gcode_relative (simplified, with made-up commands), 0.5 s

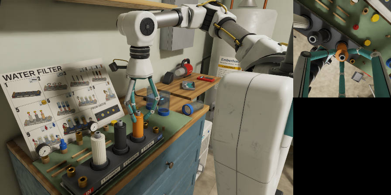R 382 -20 131, 2 -1 -100, 21 -98 1, 32, tips 0 -24 199, 21 12 199, -17 9 199. Base. Camera -37 363 433, 66 -65 -38, -70 -71 2

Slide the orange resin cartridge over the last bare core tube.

G91 G1 X0.0 Y0.0 Z0.0 A0.0 B0.0 C0.0 S48.8
M100 (thumb) 0.0 -18.4 3.1
M100 (index) 20.7 13.0 4.1
M100 (middle) -22.7 13.9 5.2
